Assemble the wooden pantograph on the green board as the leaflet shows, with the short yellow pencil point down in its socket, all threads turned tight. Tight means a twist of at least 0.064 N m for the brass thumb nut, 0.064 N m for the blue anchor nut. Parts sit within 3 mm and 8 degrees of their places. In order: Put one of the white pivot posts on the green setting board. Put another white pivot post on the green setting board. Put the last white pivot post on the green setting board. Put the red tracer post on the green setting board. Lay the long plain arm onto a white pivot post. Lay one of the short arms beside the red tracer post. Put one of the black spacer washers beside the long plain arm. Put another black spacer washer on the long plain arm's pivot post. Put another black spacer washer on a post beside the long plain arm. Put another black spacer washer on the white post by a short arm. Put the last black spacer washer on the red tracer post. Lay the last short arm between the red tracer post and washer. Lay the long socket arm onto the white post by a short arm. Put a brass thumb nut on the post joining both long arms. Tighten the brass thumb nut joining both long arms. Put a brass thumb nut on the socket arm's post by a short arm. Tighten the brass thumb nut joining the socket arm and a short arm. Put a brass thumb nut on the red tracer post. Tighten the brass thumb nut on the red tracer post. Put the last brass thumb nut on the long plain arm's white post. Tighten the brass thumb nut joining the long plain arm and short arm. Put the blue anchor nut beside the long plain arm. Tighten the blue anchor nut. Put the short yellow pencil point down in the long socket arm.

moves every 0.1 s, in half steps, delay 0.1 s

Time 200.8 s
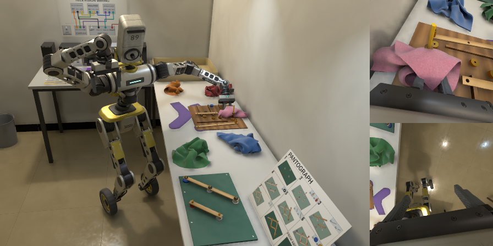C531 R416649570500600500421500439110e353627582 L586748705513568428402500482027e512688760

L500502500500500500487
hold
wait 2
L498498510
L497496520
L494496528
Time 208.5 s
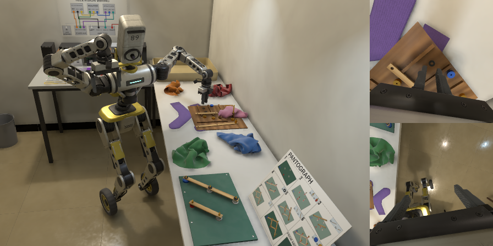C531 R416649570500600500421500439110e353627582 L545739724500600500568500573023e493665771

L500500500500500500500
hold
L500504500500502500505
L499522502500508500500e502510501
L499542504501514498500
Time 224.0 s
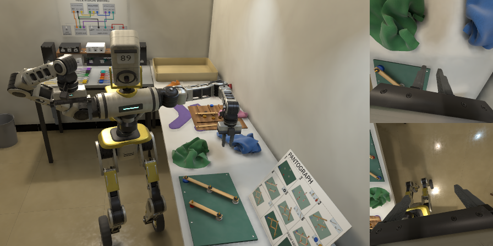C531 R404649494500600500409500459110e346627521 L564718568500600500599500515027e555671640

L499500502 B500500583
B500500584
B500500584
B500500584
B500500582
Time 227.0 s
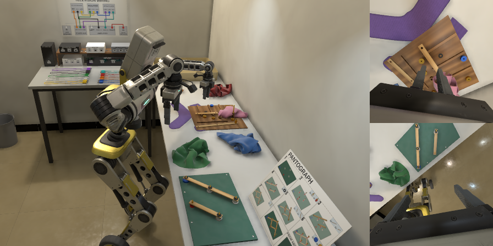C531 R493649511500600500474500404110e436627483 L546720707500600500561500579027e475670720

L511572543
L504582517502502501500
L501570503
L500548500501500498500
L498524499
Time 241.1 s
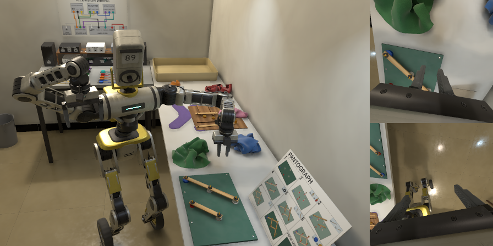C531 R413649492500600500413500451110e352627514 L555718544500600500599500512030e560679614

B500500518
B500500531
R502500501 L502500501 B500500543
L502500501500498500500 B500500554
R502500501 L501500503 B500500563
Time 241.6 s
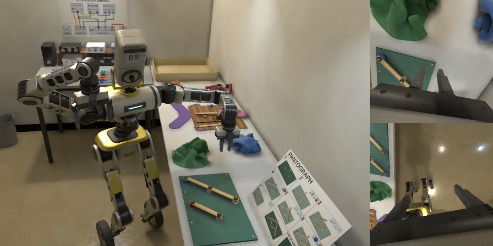C531 R426649491500600500419500441110e364627504 L561718560500600500597500525030e557679630

B500500570
R502500501 B500500575
B500500577
B500500577
B500500575
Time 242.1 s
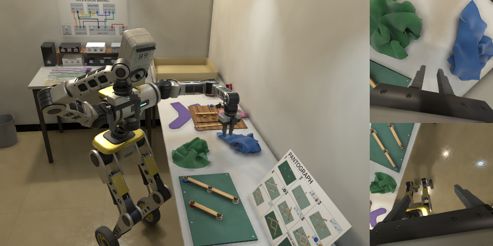C531 R453649493500600500436500423110e386627492 L566718593500600500587500549030e547679657

B500500570
B500500563
B500500554
B500500544
B500500532
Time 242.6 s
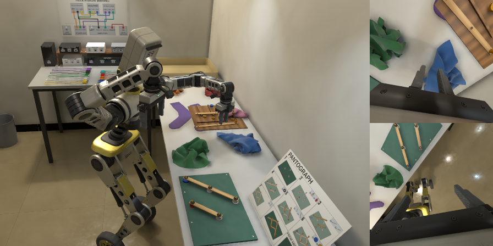C531 R477649501500600500456500410110e413627484 L564718625500600500574500568030e529679684

R499500497 L501500498 B500500519
hold
L501500496
R498500499
L500500500
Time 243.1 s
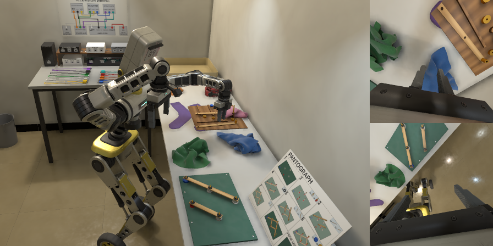C531 R481649503500600500461500408110e420627483 L562718630500600500570500571030e523679689

hold
hold
hold
L492500521500492500500
L483500545500482500500
L473500571500472500500
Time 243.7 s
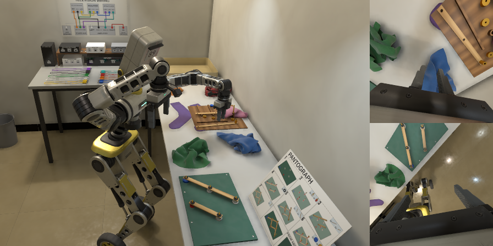C531 R481649503500600500461500408110e420627483 L561718633500600500567500574030e522679691

L466500590500464500500
L463500597500462500500
L462500599500462500500
L463500597500460500500
L462500599499460502500
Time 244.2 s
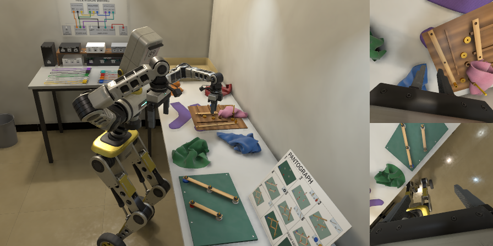C531 R481649503500600500461500408110e420627483 L552718658501600500540500592030e504674707

L462500599499460502500
L462500599500460500500
L462500599502462501500e414480523
L463502597502462501500
L467516592500462500500
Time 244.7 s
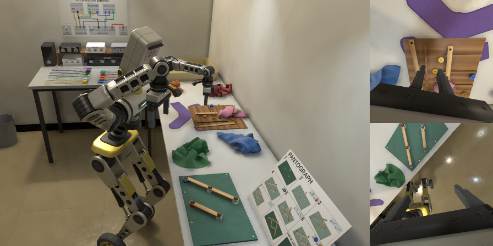C531 R481649503500600500461500408110e420627483 L541718684500600500504500600030e479667716

L468538582500464500500
L479566554500478500500
L491584524
L497576507
L499554502
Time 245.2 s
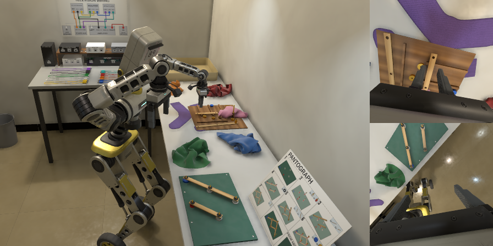C531 R481649503500600500461500408110e420627483 L536733698500600499483501599030e467663718

L500528500
hold
hold
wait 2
L500516500502500501500
L499534502
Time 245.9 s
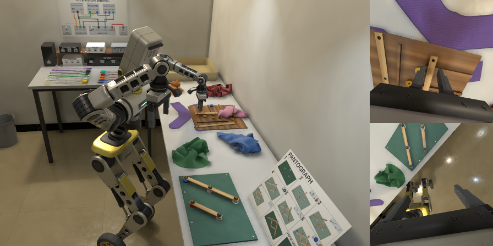C531 R481649503500600500461500408110e420627483 L536739699501600500483500599030e469664717

L499542502e508510501
L499536502
L500522500
L498510499
hold
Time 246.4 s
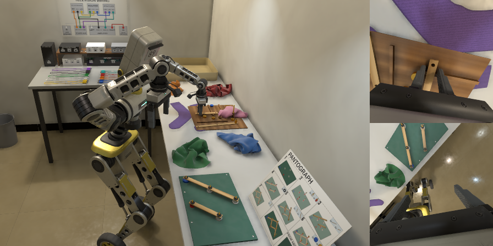C531 R481649503500600500461500408110e420627483 L536747699500600500483500599030e471665717

hold
L500502500
L500502500499500502470
hold
hold
hold
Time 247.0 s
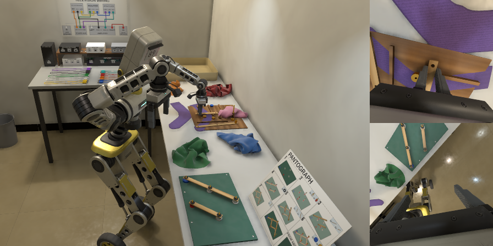C531 R481649503500600500461500408110e420627483 L536747699500600500483500599019e472665717

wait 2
L500476500
L500448500
L500418500
L502402494
L509400476500508500500e497506501
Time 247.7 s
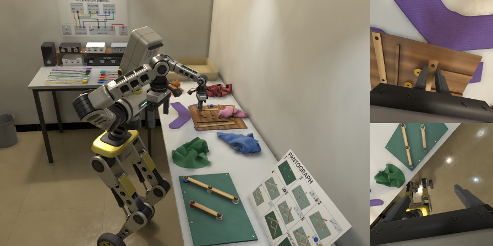C531 R481649503500600500461500408110e420627483 L536737699500600500483500599019e469664718

L518412453500516500500
L528442427500528500500
L534474406499538502500
L538494395499544502500
L540498395500542500500
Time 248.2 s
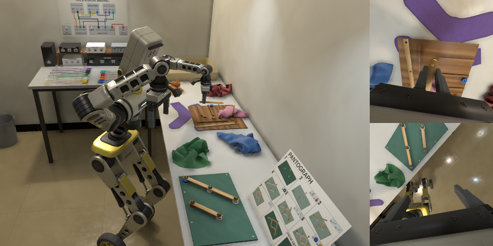C531 R481649503500600500461500408110e420627483 L541719684500600500502500600019e477666717

L540500395500540500500
L538500395498540499500
L538502395498540499500
L538500395500540500500
L540500395501542498500
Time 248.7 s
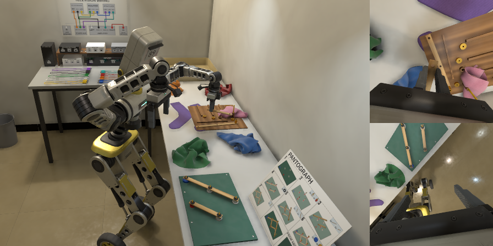C531 R481649503500600500461500408110e420627483 L552718657499600500540500592019e502674708

L540500395499542497500e581518428
L538500397498540499500
L535500402498538499500
L528500421500530500500
L521500446501520498500
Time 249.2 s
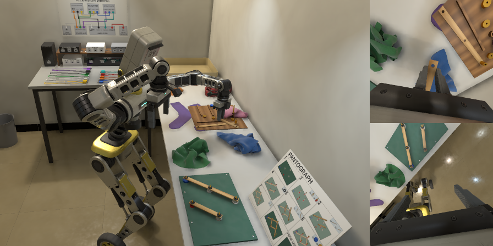C531 R481649503500600500461500408110e420627483 L563719627499600500573500569019e526680685

L511500472499510497500
L504500491498504499500
hold
hold
B500500499
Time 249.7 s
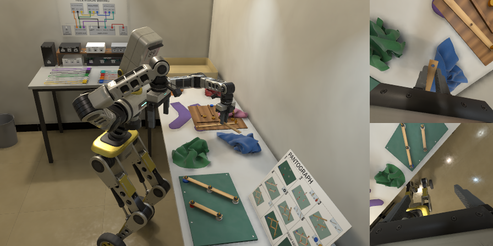C531 R481649503500600500461500408110e420627483 L565718621500600500577500563019e528680682

B500500490
B500500475
B500500457
R497500497 L499500497 B500500444
B500500436
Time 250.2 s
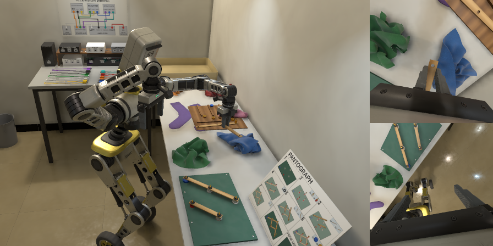C531 R472649499500600500453500412110e412627484 L567718609500600500583500556019e534680675

L501500498 B500500433
B500500436
B500500445
B500500460
R501500503 B500500477
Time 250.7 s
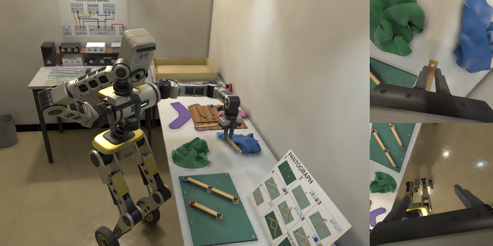C531 R449649492500600500434500425110e386627491 L566718578500600500593500536019e549680649

L501500503
R504500501 L500500504
hold
hold
hold
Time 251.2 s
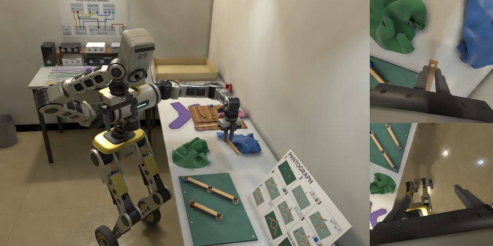C531 R447649492500600500432500426110e383627493 L565718576500600500594500534019e551680645

L492500482500510500500
L482500459500520500500
L472500434500530500500
L463500417500538500500
L460500410500542500500
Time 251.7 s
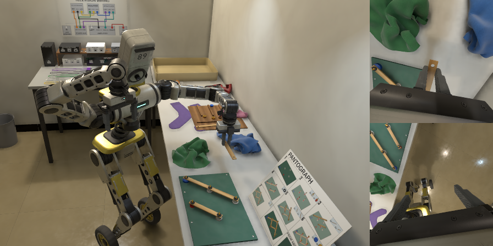C531 R447649492500600500432500427110e383627493 L560719563500600500599500514019e552681633

L459500407500544500500
L459500407498544499500e492486415
L460500408498544499500e487474416
L460498408498544499500
L459500407500542500500
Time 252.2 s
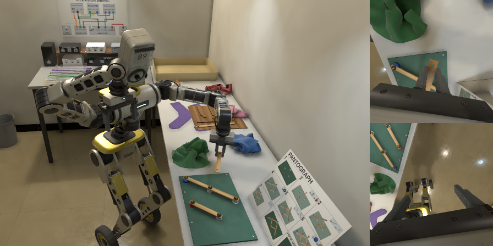C531 R447649492500600500432500427110e383628493 L549718538500600500596500473019e549677609

L459500407498542499500
L460502410498544499500
L463514413498544499500
L466530421500540500500
L478558446500526500500
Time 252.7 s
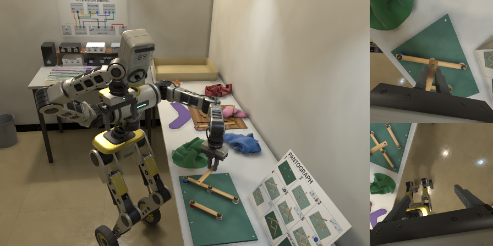C531 R447649492500600500432500427110e383627493 L539721514500600501579501438019e538676586

L488580474
L498574495498500499500
L500552500
L502526501
hold
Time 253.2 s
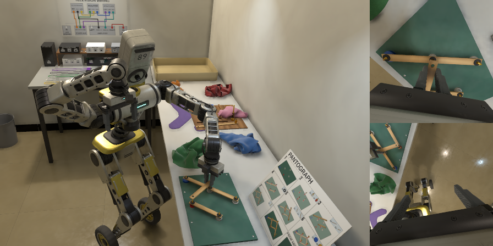C531 R447649492500600500432500426110e383627493 L538736511500600500576500435019e536682583

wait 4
L500504500
L500508500
L500512500500502500500
L498510499
L498510499
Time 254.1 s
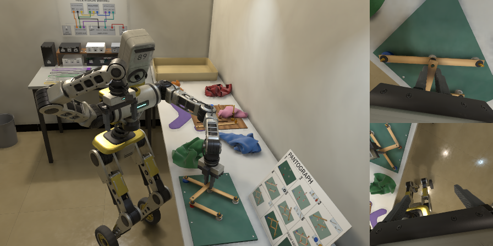C531 R447649492500600500432500427110e383627493 L538738511500600500576500435019e535684583

L500510500
L499512502
L499512502
L500510500
L500510500
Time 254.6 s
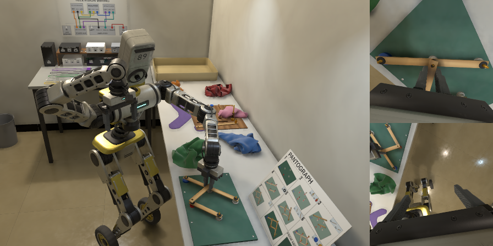C531 R447649492500600500432500427110e383627493 L538741511500600500576500435019e535685583

L500510500
L500510500
hold
L500502500
hold
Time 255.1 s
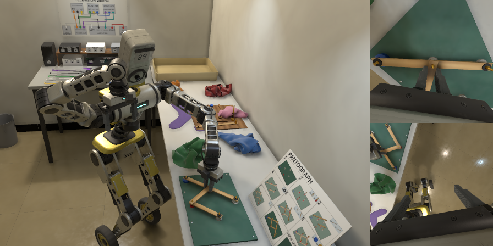C531 R447649492500600500432500427110e383627493 L538743511500600500576500435019e535686583

hold
L500500500499500502511
hold
hold
hold
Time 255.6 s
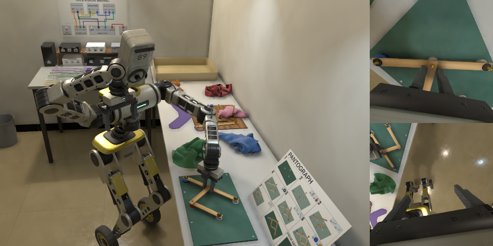C531 R447649492500600500432500427110e383627493 L538743511500600500576500435030e535686584

L500486500
L500464500
L500434500
L501408503
L505404519501492498497
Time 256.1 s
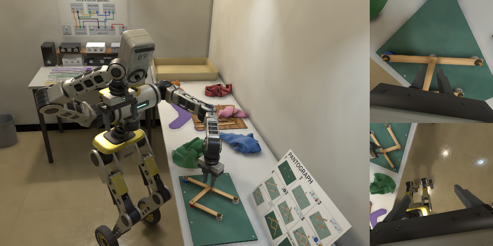C531 R447649492500600500432500427110e383627493 L538731511500600499576500435030e536680584

L511418549502476501500
L519446578502464501500
L525474597500456500500
L526494606500450500500
L527502609501448503500
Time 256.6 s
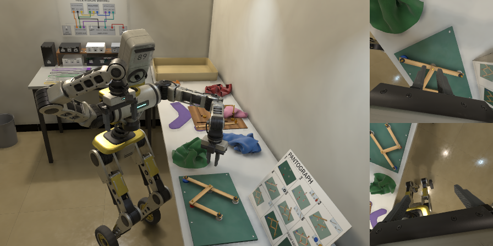C531 R447649492500600500432500427110e383628493 L542718529501600499591499458027e545676597

L526504611501450503500
L526502611502450501500
L524502610502450501500
L525502608501450503500
L527502609501450503500
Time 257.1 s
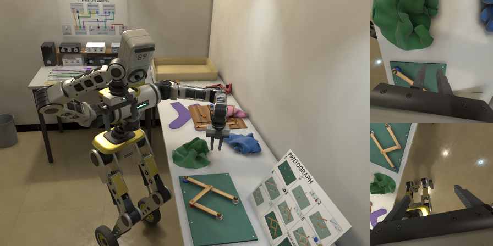C531 R447649492500600500432500427110e383628493 L548718558500600499600500503027e552678626

L527502609502450501500
L525502608502450501500
L525502608500450500500
L525500608500450500500
L525500608502450501500
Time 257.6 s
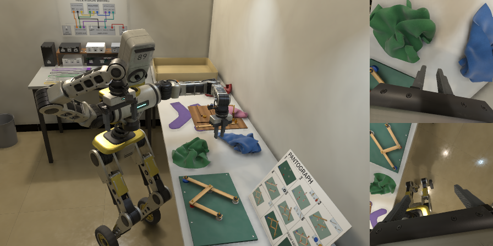C531 R447649492500600500432500427110e383628493 L555718587500600499588500548027e548678655

L527500609502450501500
L527500609500452500500
L525500608500452500500
L526500606502450501500
L526500606502450501500
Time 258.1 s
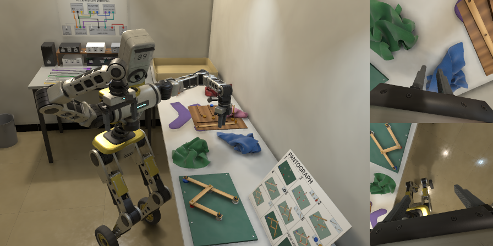C531 R447649492500600500432500427110e383628493 L562718616500600499558501582027e533674680

L527500607500452500500
L527500609500452500500
L527500609502450501500
L525500608502450501500e452490529
L525500608500450500500e457494524
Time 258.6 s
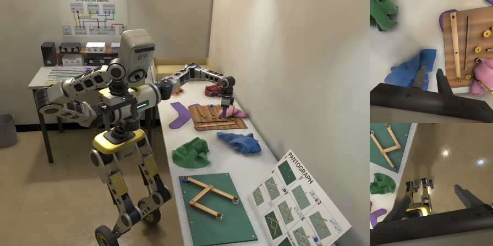C531 R447649492500600500432500427110e383627493 L568718645500600500515501599027e517668693

L526508604501452498500e460494521
L523522601501450498500
L519546580500460500500
L510578547502480501500
L504588517
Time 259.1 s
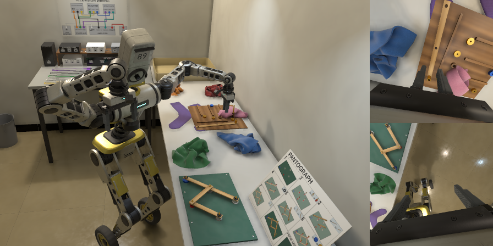C531 R446649492500600500432500427110e382627493 L574728670500600499474501597027e508666698

L501572503
L500544500
L500518500
hold
hold
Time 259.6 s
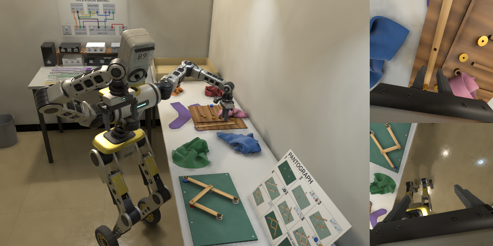C531 R447649492500600500432500427110e382627493 L574739671500600500474500597027e509666697

L500522500e503506499
L500542500500502500500e508508497
L500550500e510508495
L501544498e510504495
L500528500e508502497
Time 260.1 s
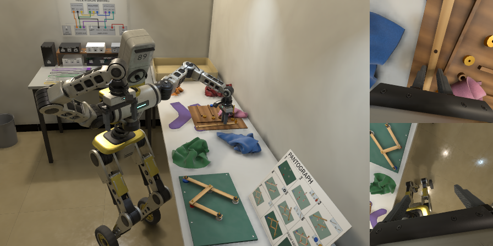C531 R447649492500600500432500426110e383628493 L574747671500600500475500597027e511668697

L500512500e503500499
L500504500e500502500
hold
L500500500500500500473
L500500500
